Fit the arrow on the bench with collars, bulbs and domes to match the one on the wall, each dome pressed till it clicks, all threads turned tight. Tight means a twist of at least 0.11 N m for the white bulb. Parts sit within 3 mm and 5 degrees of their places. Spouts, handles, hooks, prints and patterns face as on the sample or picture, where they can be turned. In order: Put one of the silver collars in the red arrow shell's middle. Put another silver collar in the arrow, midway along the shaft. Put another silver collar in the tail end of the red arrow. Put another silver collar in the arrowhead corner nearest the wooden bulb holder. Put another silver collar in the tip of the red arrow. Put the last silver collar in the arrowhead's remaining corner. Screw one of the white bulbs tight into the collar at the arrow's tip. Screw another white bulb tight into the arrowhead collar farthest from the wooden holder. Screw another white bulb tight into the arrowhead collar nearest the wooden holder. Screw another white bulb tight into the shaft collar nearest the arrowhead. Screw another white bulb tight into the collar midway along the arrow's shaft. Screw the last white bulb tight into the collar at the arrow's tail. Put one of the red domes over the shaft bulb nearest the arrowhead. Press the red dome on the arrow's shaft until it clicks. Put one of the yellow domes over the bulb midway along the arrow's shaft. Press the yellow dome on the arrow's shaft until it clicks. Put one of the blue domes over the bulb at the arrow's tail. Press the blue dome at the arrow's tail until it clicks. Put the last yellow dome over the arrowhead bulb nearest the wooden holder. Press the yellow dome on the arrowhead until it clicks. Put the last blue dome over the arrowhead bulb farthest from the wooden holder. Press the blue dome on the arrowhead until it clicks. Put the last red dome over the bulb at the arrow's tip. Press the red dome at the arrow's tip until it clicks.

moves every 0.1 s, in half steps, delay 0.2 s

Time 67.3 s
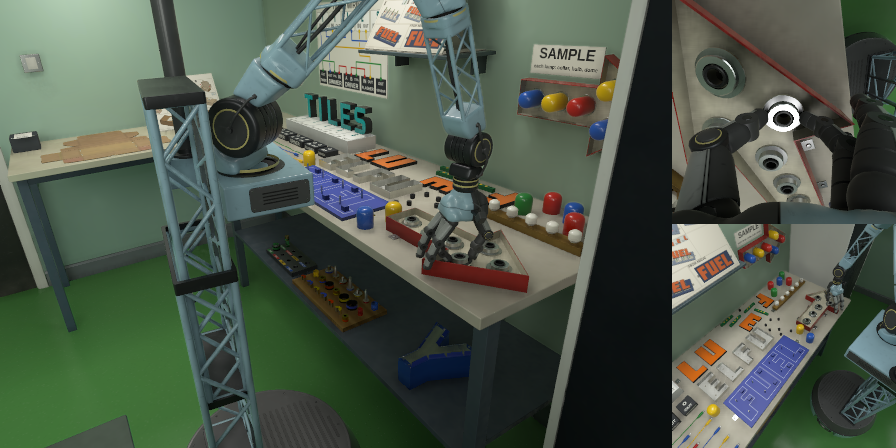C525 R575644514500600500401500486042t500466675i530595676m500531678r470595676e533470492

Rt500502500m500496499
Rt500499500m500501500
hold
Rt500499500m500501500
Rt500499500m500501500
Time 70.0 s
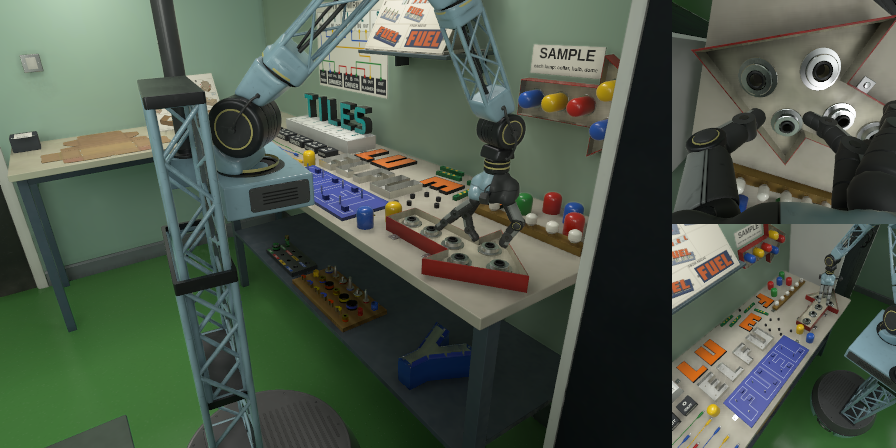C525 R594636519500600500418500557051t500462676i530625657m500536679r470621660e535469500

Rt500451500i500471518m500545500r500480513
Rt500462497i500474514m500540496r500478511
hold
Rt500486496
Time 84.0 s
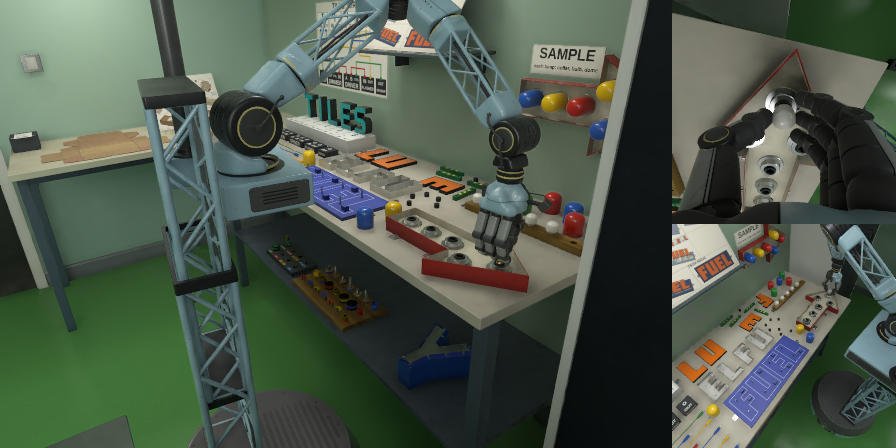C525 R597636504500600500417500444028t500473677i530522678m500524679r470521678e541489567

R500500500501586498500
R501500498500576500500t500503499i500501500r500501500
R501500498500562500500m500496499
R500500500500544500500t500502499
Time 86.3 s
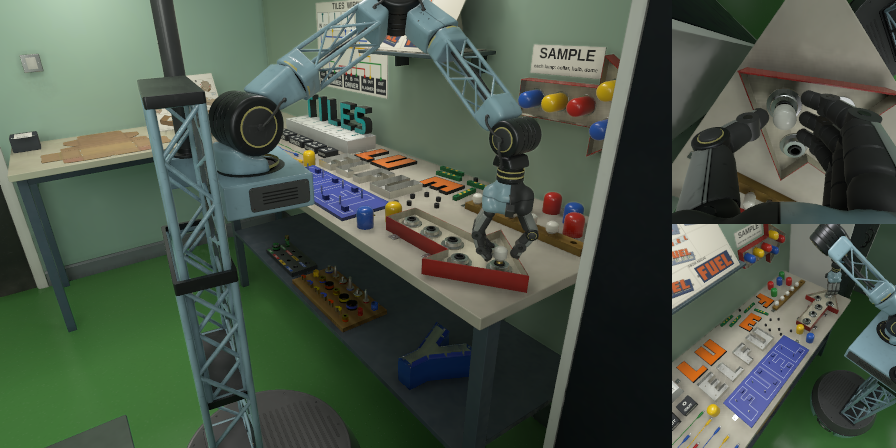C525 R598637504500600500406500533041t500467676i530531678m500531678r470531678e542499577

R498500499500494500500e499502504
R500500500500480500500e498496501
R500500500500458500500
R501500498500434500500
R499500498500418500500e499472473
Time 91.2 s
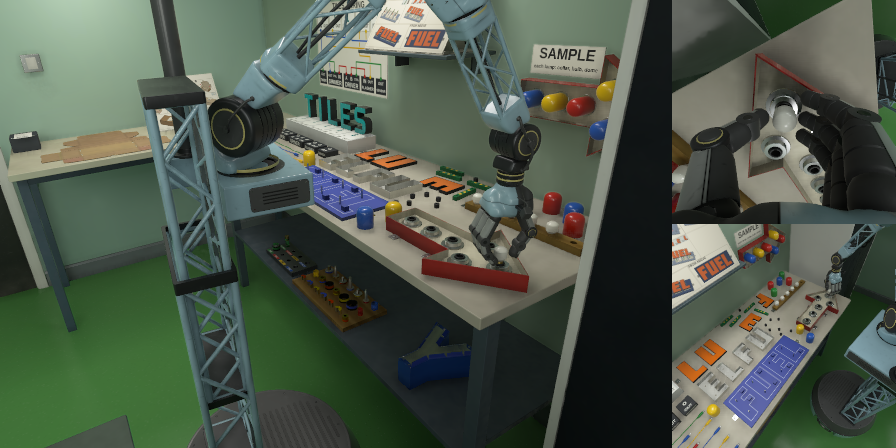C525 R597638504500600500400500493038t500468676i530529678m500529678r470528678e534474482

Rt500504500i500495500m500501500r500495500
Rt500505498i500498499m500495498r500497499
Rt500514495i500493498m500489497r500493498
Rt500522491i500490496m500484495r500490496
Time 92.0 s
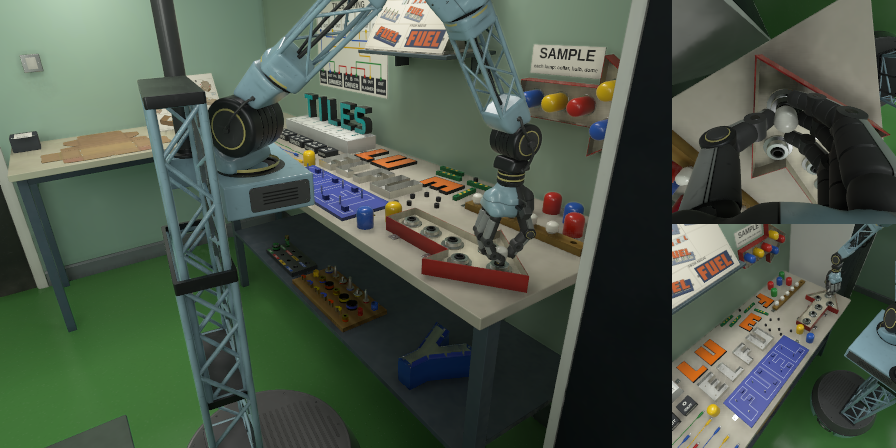C525 R598638504500600500400500499026t500477675i530512674m500526678r470511675e534474482

R496498501500608500500
R495498503498614499500t500520492
R497498503498614499500
R497498503500614500500t500518493i500501501m500482495r500501501
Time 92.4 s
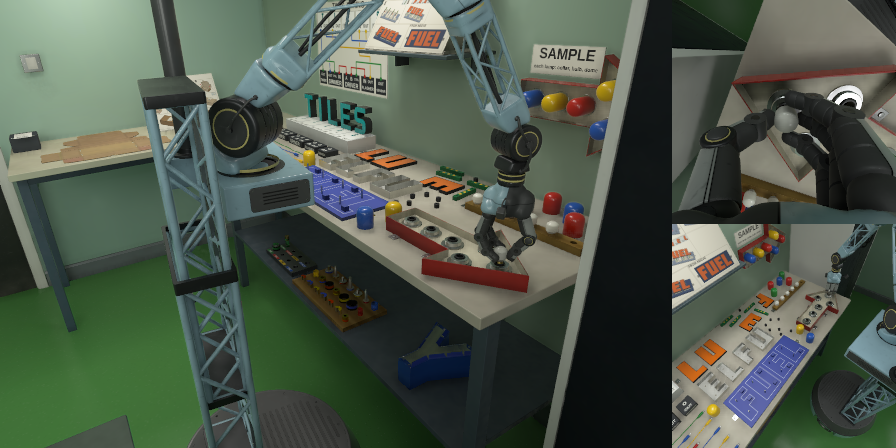C525 R598638503500600500427500569026t500478675i530509674m500526679r470508674e536472493

R497498503500614500500
R499498504498614499500t500517493m500483495
R501498504498614499500t500516494i500501500r500501500
R501498504498614499500t500515494m500484495r500501500
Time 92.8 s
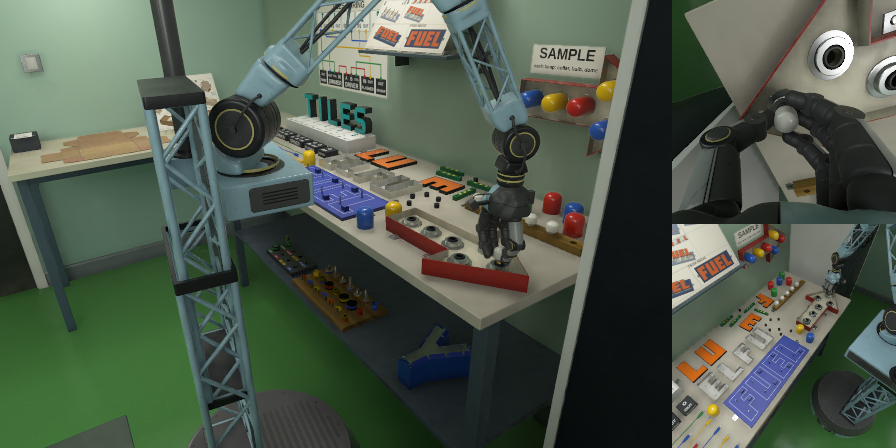C525 R597638503500600501491499600026t500478675i530510675m500527679r470509675e537471501

R503498505498614499500i500502500r500502500
R503498505498614499500
R503498503498614499500e506504568
R504498501500614500500t500518493i500499500m500483495r500499500
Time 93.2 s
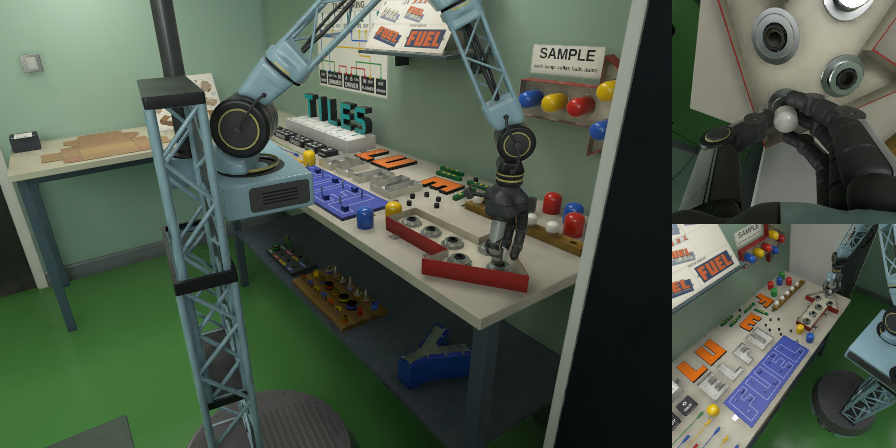C525 R597638503500600500567500574026t500477675i530511675m500526679r470510675e538470513

R506496502500614500500t500519492r500498499
R506496502498614499500t500520492i500497499m500482495r500497499
R506496500498614499500e503514571
R504496499498612499500t500519493i500499500r500499500
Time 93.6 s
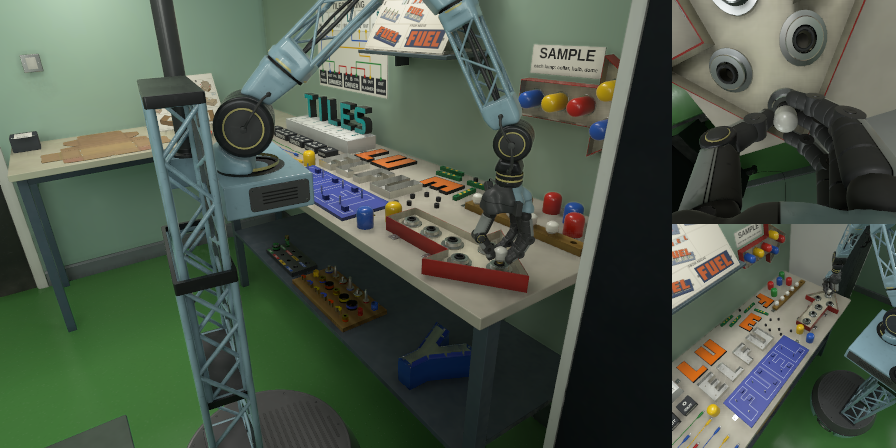C525 R597638504499600500600501491026t500477675i530510675m500526679r470509674e540472529

R505496497498608499500t500518493m500483495
R505496497498608499500
R505496497498608499500t500517493i500501500r500501500
R504496495501606498500t500516494m500484496r500502501
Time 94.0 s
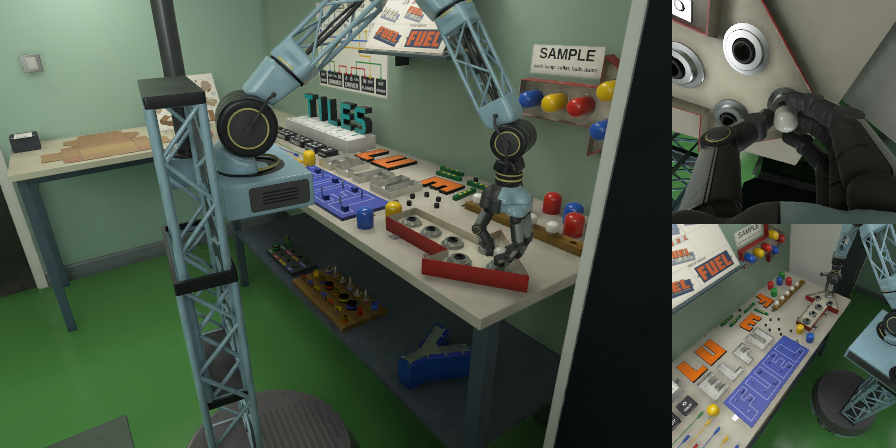C525 R597638504499600500571501429026t500477676i530510675m500526679r470508674e540475539

R504496495501604498500t500515495i500502501
R502496494500602500500r500502501e503528559
R502496494498600499500t500515494m500485495
R501496496498598499500t500515494i500501500m500486495
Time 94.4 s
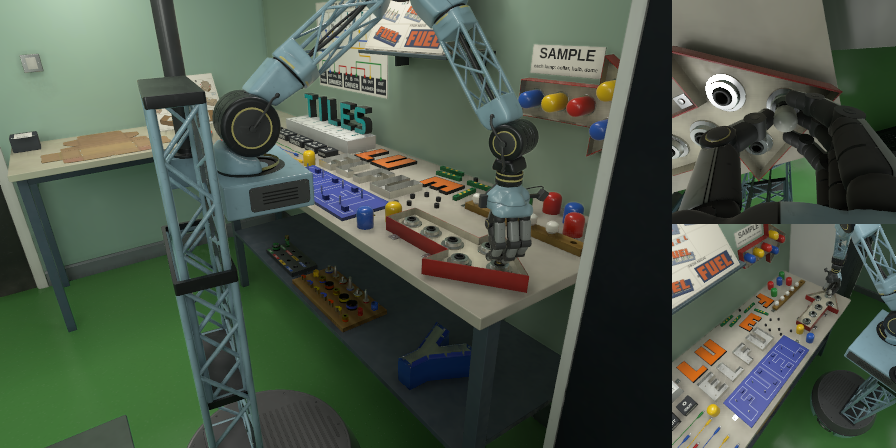C525 R597638504500600501502501400026t500476676i530511675m500525679r470510675e541479550

R499496496500596500500t500513495i500502500m500487496r500502501
R499496496500594500500t500512495
R499496496500594500500
R499496496498596499500t500513495e500532544
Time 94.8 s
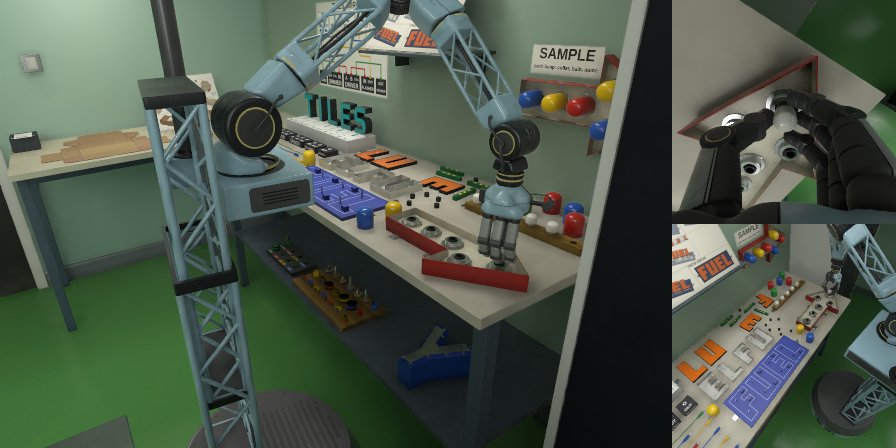C525 R598638504500600500431500428026t500476676i530513676m500525679r470512676e542487563

R499494498498594499500t500515495i500499500r500499500
R499494498499592498500t500516494m500486495r500499499e499530541
R499494498501584498500t500517494i500498500m500485495r500498499
R497494497500574500500t500516494
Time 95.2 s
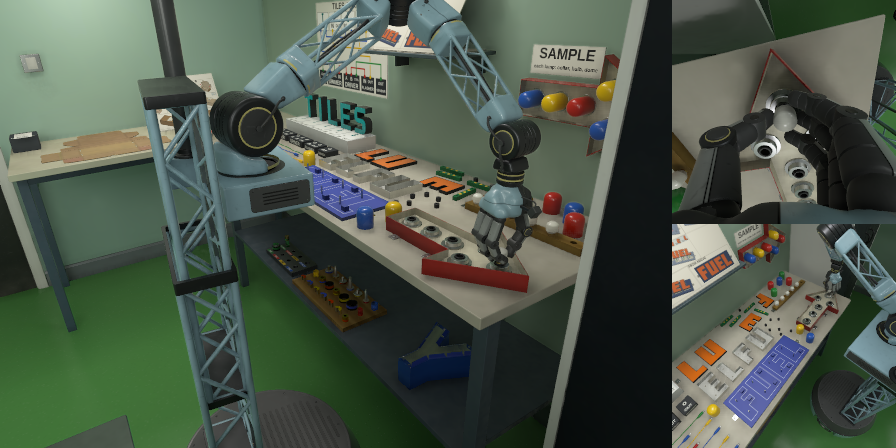C525 R598638504500600500402500479026t500476676i530513676m500525679r470512676e542492570

R499494498500556500500t500515494
R498494499501538498500t500514495m500486496r500500501
R498494499501522498500
Rt500513495i500501500r500501500
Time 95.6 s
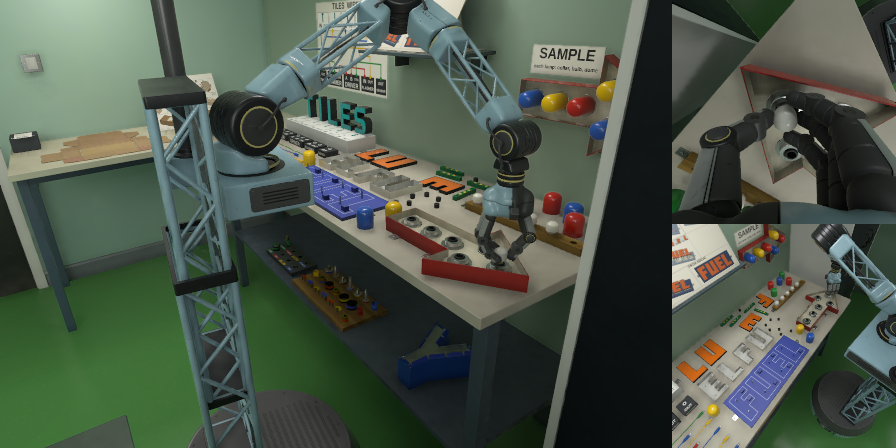C525 R598639504500600500404500527026t500476676i530511676m500526679r470510675e542498575

R498494499r500501500
Rt500512496i500502501m500487496
Rt500510497m500489497
Rt500504499i500501500m500495499
Rt500500499i500499499m500501500
Rt500500499i500500499
Rt500500499m500501500r500501500
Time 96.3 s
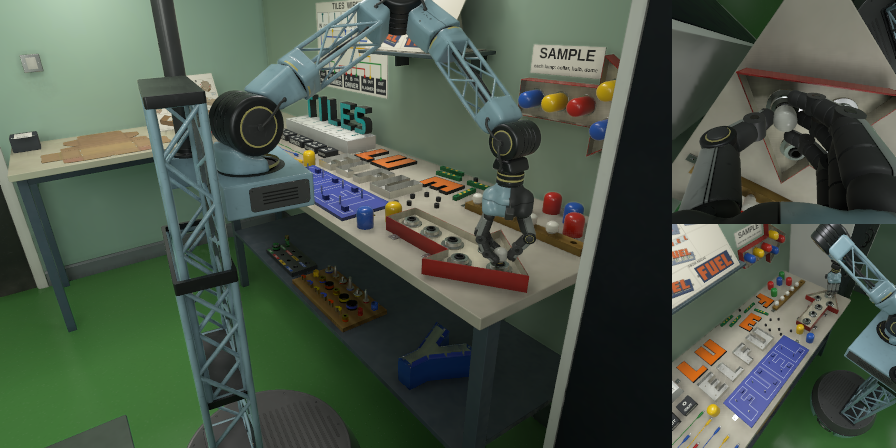C525 R598638504500600500406500533028t500475677i530513676m500526680r470511676e542498575

Rt500499500i500502500m500501500r500502500
Rt500498500i500503501m500502500r500503500
Rt500495500i500509501m500505499r500509501
Rt500491500i500515502m500507499r500515502
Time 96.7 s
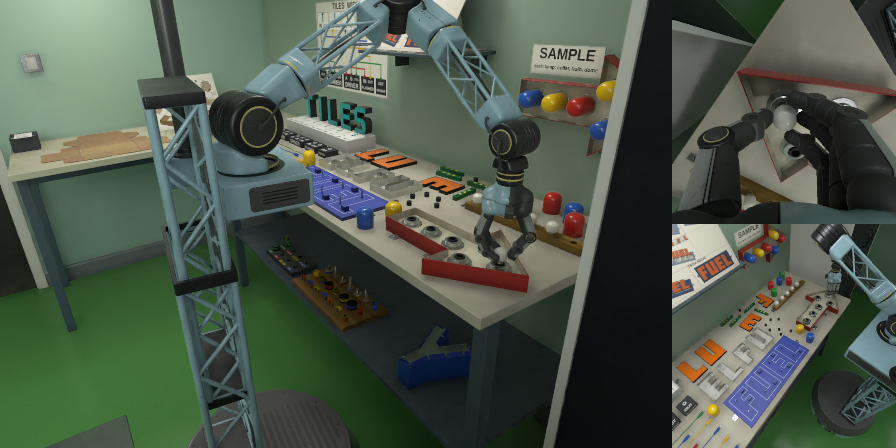C525 R598638504500600500406500533031t500473676i530513675m500528680r470513676e542498575

Rt500493500i500514502m500505499r500515502
Rt500497499i500510501m500501499
Ri500505501m500498500r500506501
Rr500503500
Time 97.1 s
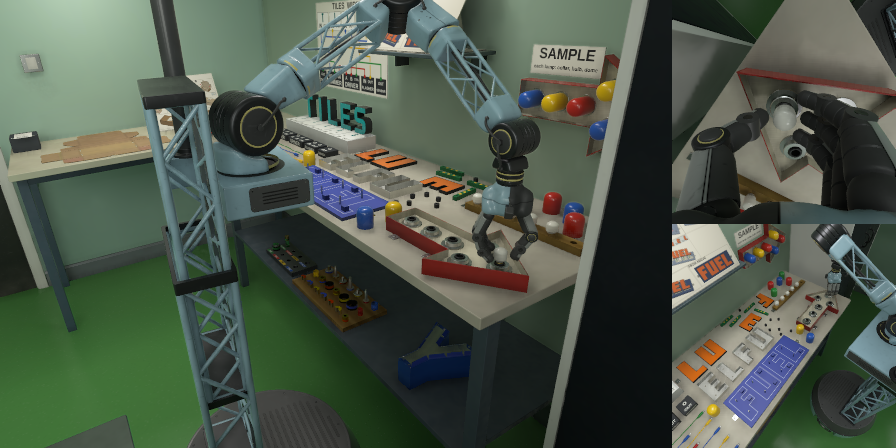C525 R597638504500600500406500533044t500466676i530527678m500534679r470527678e542497576

Rm500498500
Ri500501500
R500500500500488500500e499502504
R500500500500472500500
R500500500500446500500
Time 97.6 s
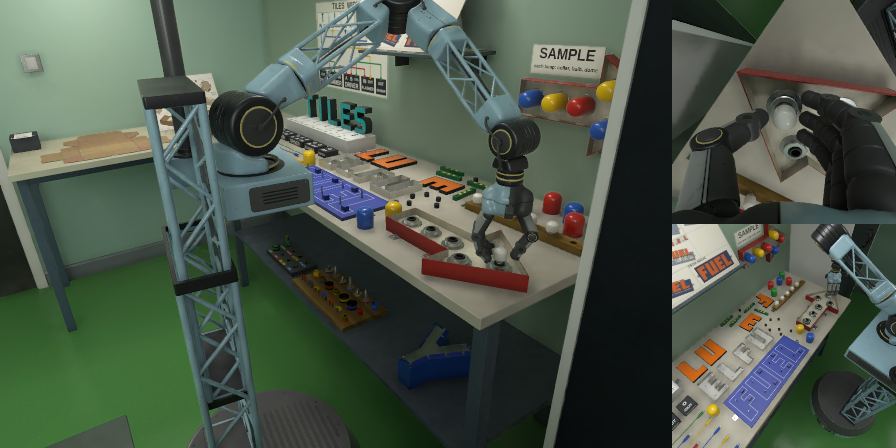C525 R597638504500600500405500530041t500467675i530531678m500531678r470531678e542498576

R500498500500424500500
R498500499499412502500
R500500500499410502500e498472468
R500500500500408500500
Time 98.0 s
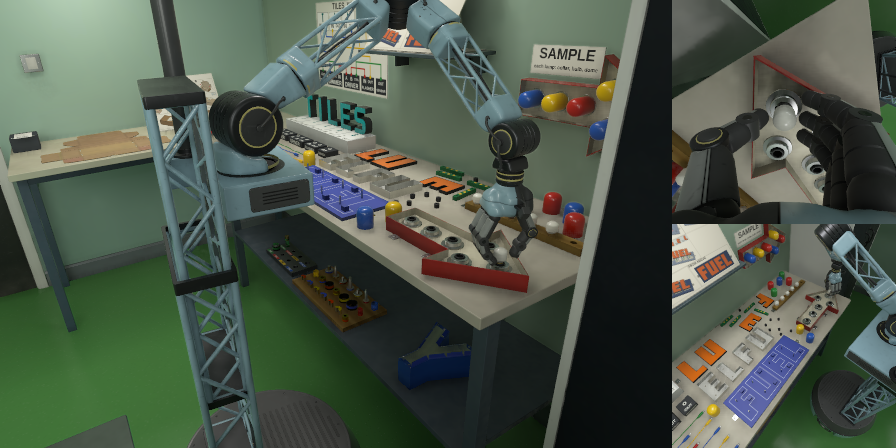C525 R597638504500600500402500481041t500467675i530531678m500531678r470531678e542493570

R501498498500408500500
R498498499500406500500e498470462
R500500500500406500500
R499500502500406500500
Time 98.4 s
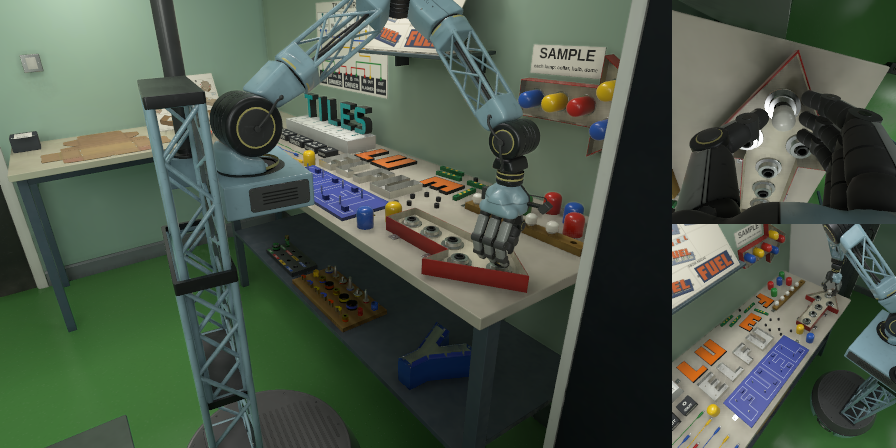C525 R597638504500600500430500429041t500467675i530531678m500531678r470531678e542488564

R500498500502406501500
R500498500502404501500
R500500500500402500500e496478453
R500500500500398500500
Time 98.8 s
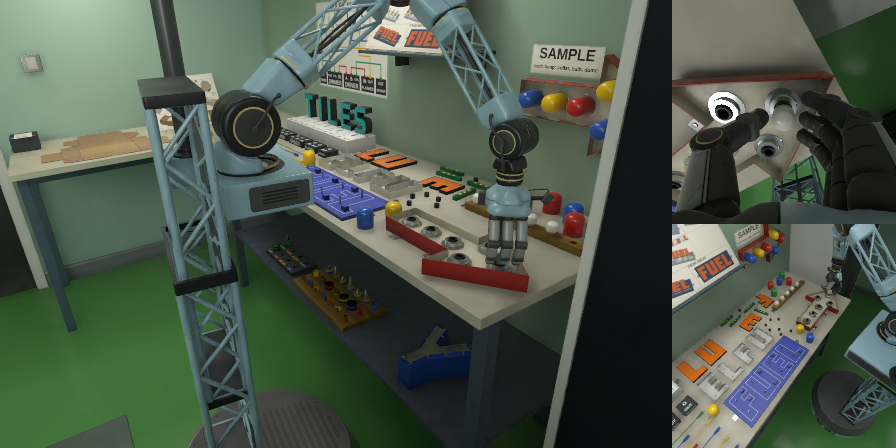C525 R597638504500600500492500400041t500467675i530531678m500531678r470531678e541482555

R500500500499396502500
R501498498500396500500
R500500500502398501500
R498500499502396501500
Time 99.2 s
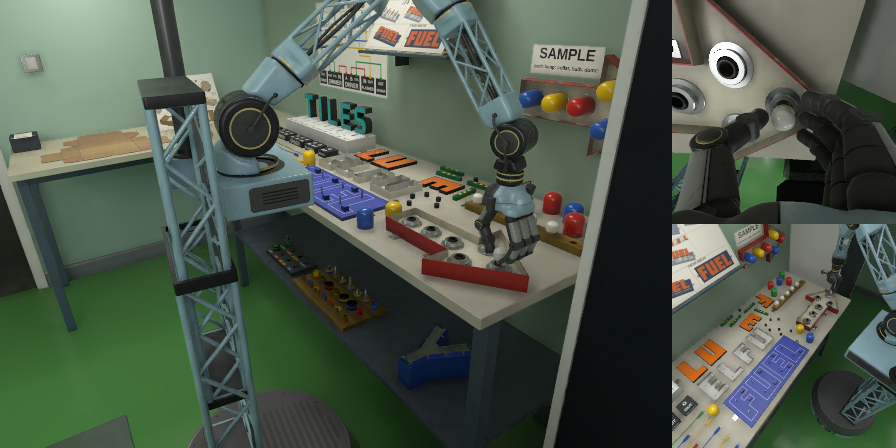C525 R598638504500600500570500428041t500467675i530531678m500531678r470531678e540476541

R500500500500392500500
R500500500500392500500e497488449
R500498500500392500500
R500498500500392500500
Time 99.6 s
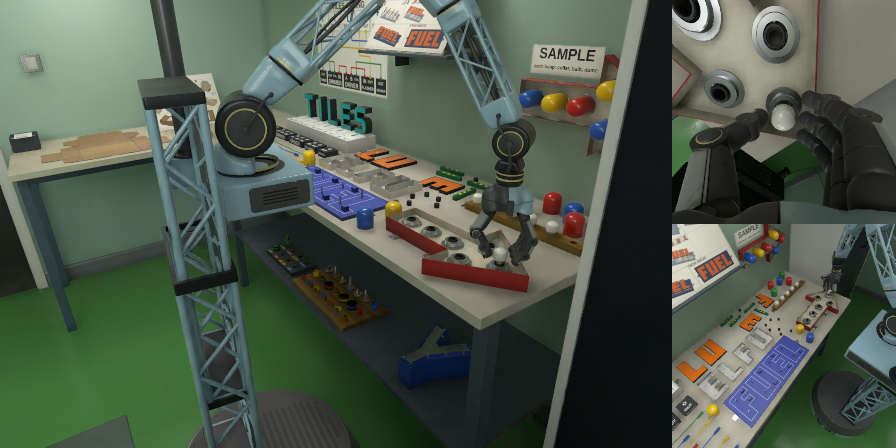C525 R597638504500600500600500498041t500467675i530531678m500531678r470531678e539472529

R500500500500392500500
R500500500499392502500
R500500500499392502500
R500500500502392501500
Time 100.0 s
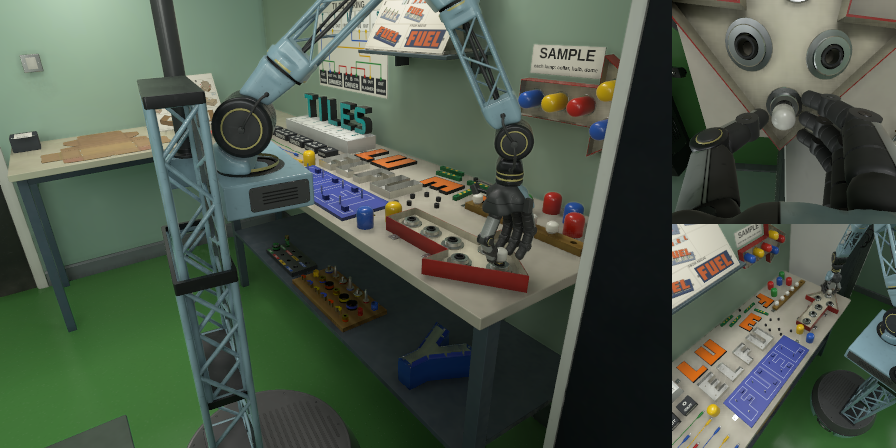C525 R597638504500600500577500563041t500467675i530531678m500531678r470531678e539471520

R498500499502392501500
R500500500500392500500e493500448
R499500502500392500500
R499500502502392501500
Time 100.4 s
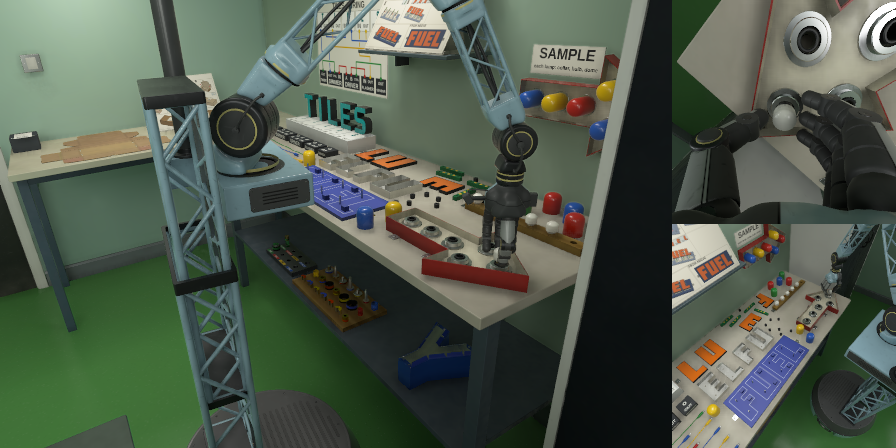C525 R597638504500600500498500600041t500467675i530531678m500531678r470531678e537470506

R501500498502392501500e494506446
R501500498500392500500
R499500502500392500500
R498500501500392500500
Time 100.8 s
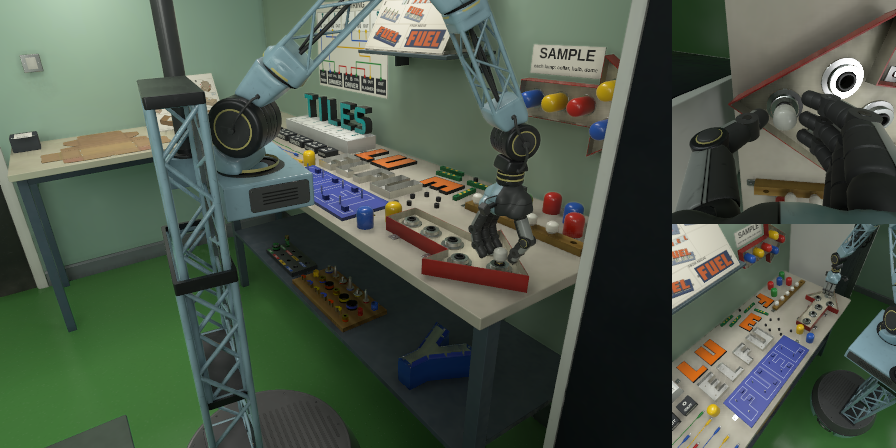C525 R598638503500600500434500575041t500467675i530531678m500531678r470531678e536471497

R499500498502398501500
R500500500502422501500
R502500501501450498500
R499500502500476500500e498506479
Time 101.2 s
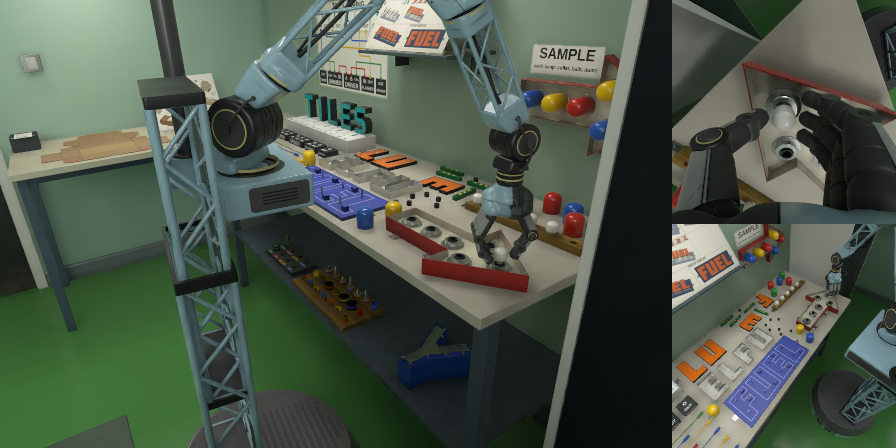C525 R597638504500600500400500504041t500467675i530531678m500531678r470531678e534474483

R499500502500492500500
R500500500
hold
Rt500501500i500498500m500497499r500499500
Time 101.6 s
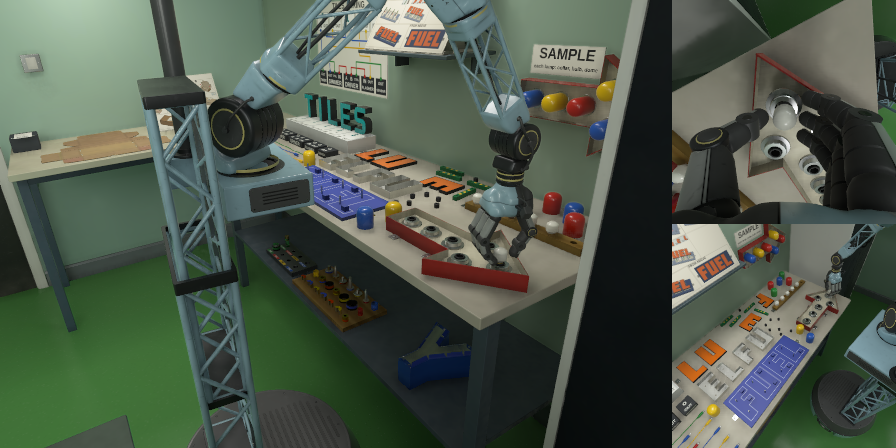C525 R597638504500600500400500492041t500467675i530531678m500531678r470531678e534475480

Rt500504500i500495500m500494499r500495500
Rt500508500i500491500m500491500r500492500
Rt500511500i500489500m500490500r500489500
Rt500501500i500500499m500501500r500500499
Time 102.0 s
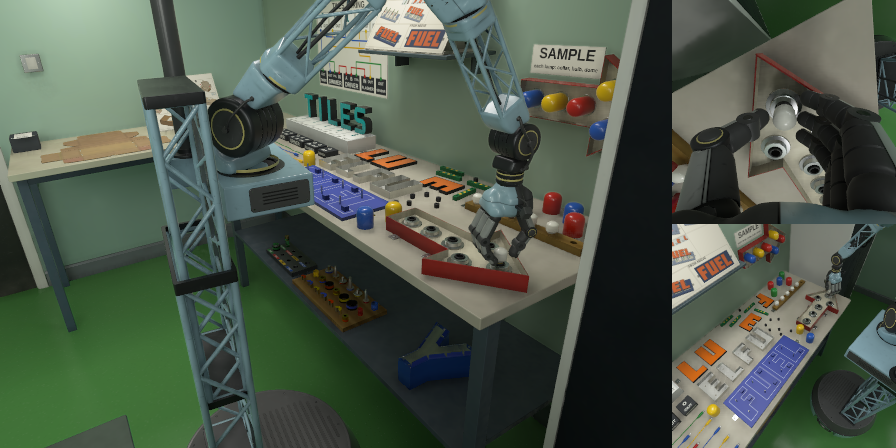C525 R597638504500600500400500493033t500470675i530527678m500526678r470527678e534475480

Rt500505498i500499499m500498499r500499499
Rt500513495i500496498m500493497r500497498
Rt500519492i500491497m500488496r500492497
R500500500500504500500
R498498499500516500500t500519492i500492498m500484495r500491498
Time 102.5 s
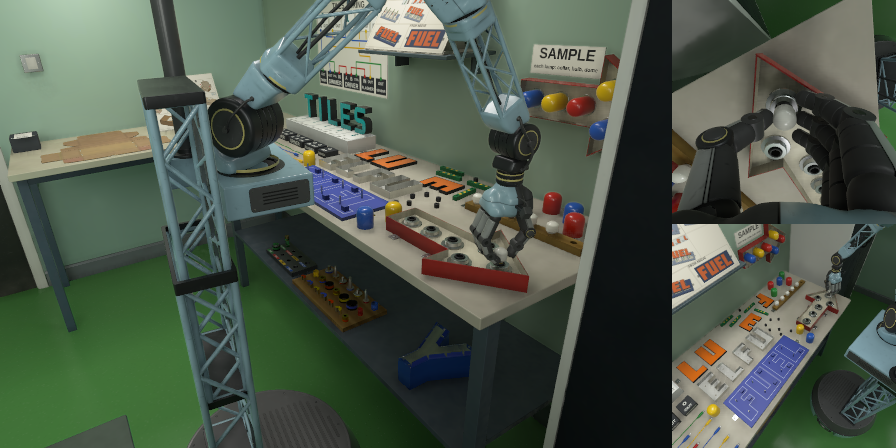C525 R598638504500600500400500493027t500475675i530521677m500526678r470522677e534475480

R496498499500534500500t500518493m500483495r500494499
R496498499500564500500
R496498499500592500500t500519493i500498500m500482495r500498500
R496498501500606500500
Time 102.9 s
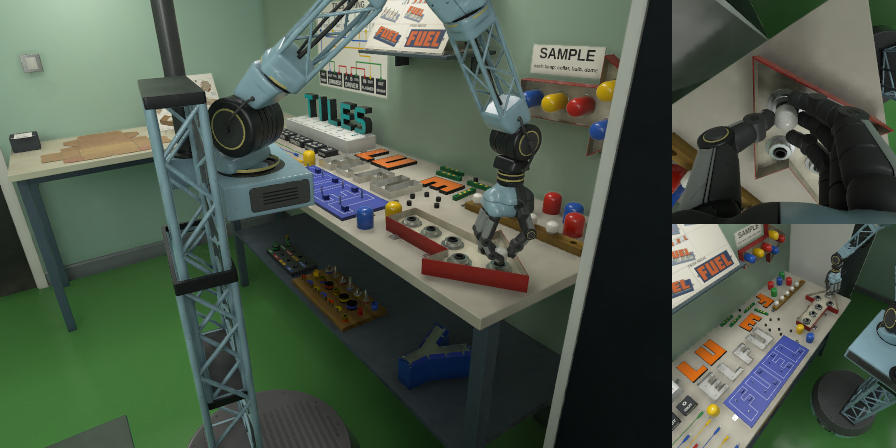C525 R598638504500600500401500510026t500477674i530512674m500526678r470513674e535474484

R496498501500610500500i500499500m500481495r500499500
R495498503500610500500t500519493i500498500r500498500
R497498503498608499500
R497498503498608499500t500520492m500480494
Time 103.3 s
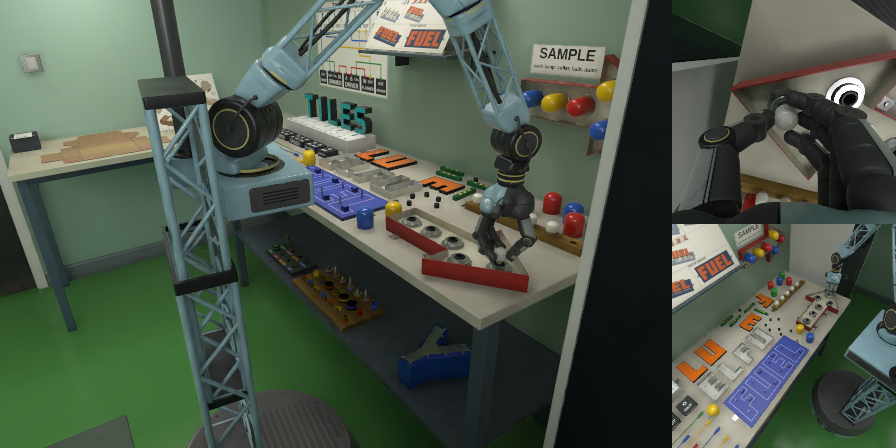C525 R598638503500600501435500576026t500478674i530511674m500527678r470511674e536471494

R499498504500610500500i500499500m500479494r500499500
R499498504500610500500r500499500
R501498504500608500500e506498568
R500498506498608499500
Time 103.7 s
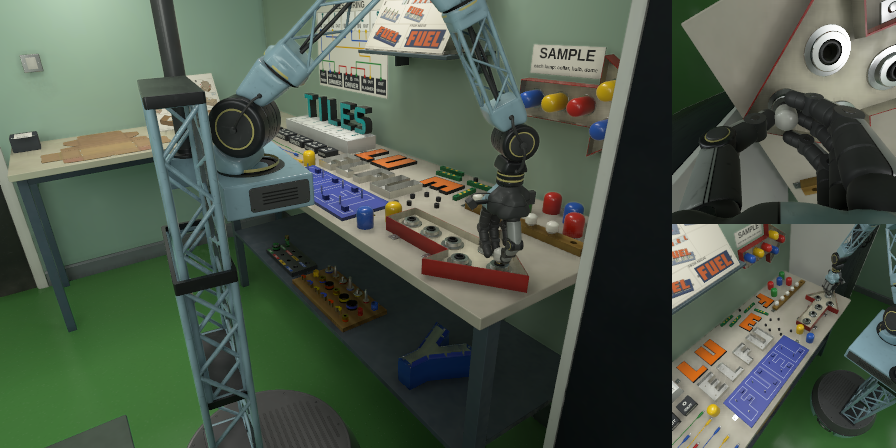C525 R597638503500600501509499600026t500478675i530509674m500527679r470510674e537470505

R503498505498608499500
R503498505500608500500
R503498503500610500500
R505498504498610499500t500519493
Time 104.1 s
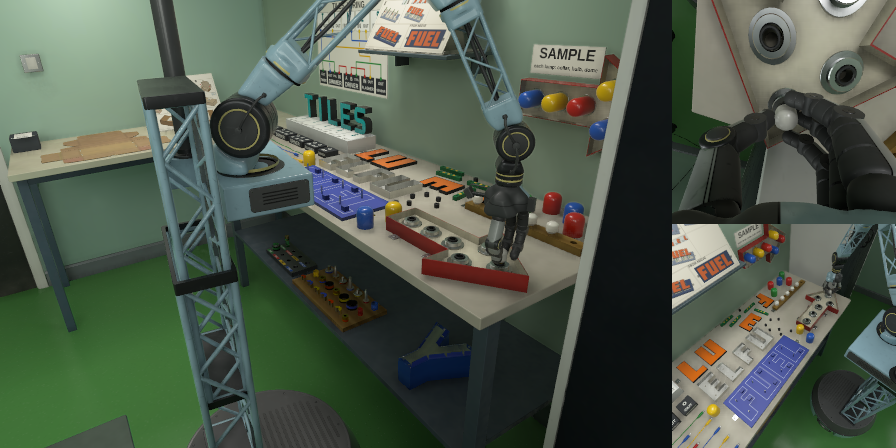C525 R597638503500600500570500572025t500478675i530509674m500526679r470509674e538470515

R505498504498608501500
R506498502500608500500t500519493m500480494r500501500
R506498500500610500500t500518493i500501500
R506498500498610499500t500518493m500481494
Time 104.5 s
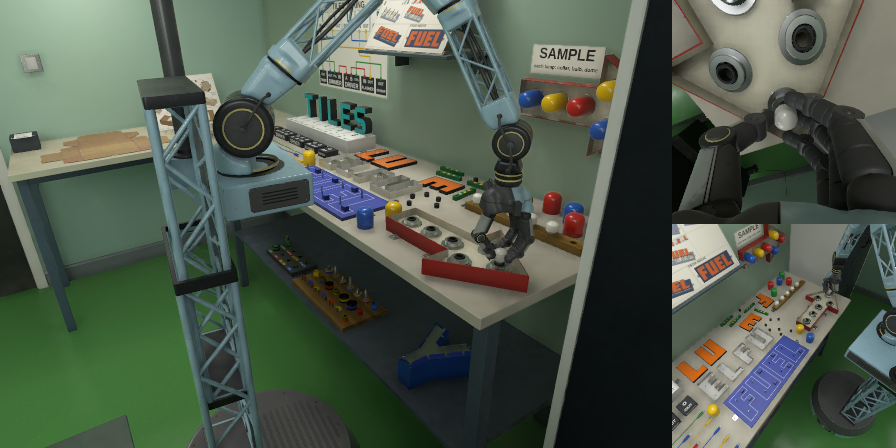C525 R597638504500600500600500501026t500477675i530509674m500526679r470509674e539472527

R506498500498608499500t500517494r500501501
R505498497498606499500m500482495
R505498497500604500500
R503498497500604500500e504524561
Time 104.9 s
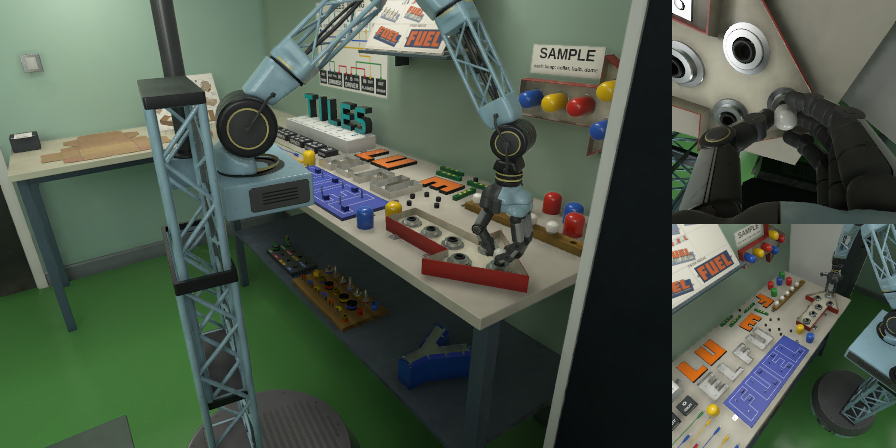C525 R597638504500600500564500423026t500477676i530510674m500526679r470510675e540476542

R503498497499604498500t500516494i500501501m500483494r500501500
R507496498499604498500t500515494i500502501m500484495
R509496496498602499500t500514495
R514498494498602499500t500514494m500487496r500502500
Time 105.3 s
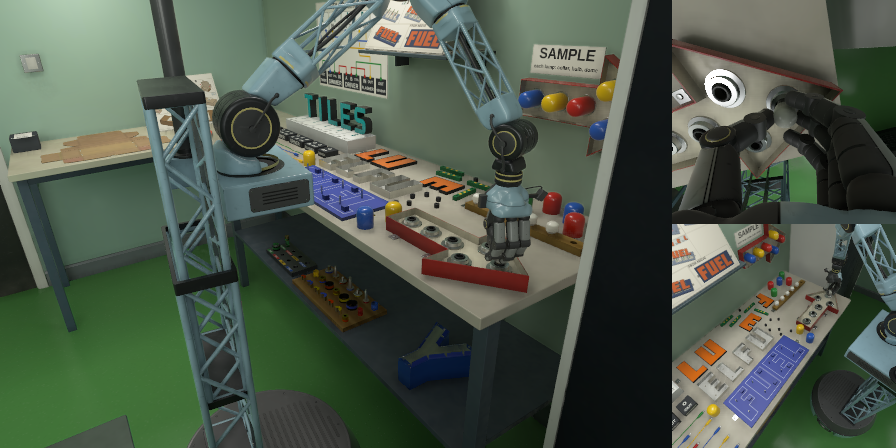C525 R596638504499600500504500400025t500477676i530510674m500525679r470511675e541480551

R513498491499600498500
R513498489499598498500t500513495i500502501r500501501e504534547
R509498488499598498500t500514495e504536547
R505498489498596499500t500516494i500499500m500485496r500499500e505536543
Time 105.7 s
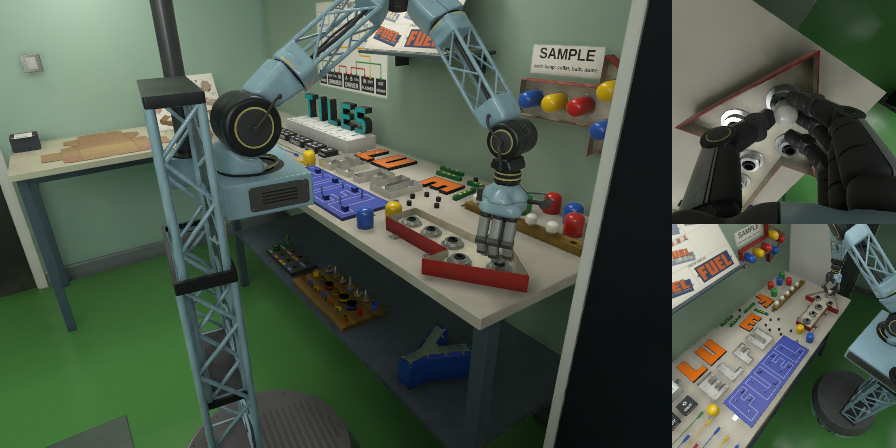C525 R596638505499600501432500427024t500478675i530511675m500525679r470513675e541487564

R504498486498588499500r500498499e505530535
R502498484498576499500i500501500e503526526
R500498484498558499500t500513495m500486496r500501500e503520518
R497498487498540499500t500512496m500486496e501512511
